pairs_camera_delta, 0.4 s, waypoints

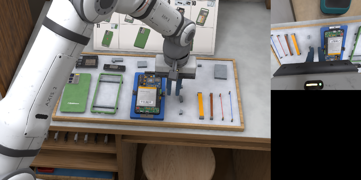R 112 2 1165, 1 69 72, -100 -5 6, 13. Base. Camera 912, -1 -69 -72

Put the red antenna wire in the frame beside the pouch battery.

position x=+118 y=+16 z=-7 rotation rx=-0.1 ry=-0.3 rz=-0.4 | base forward=+0 left=+0 turn_left=+0.0
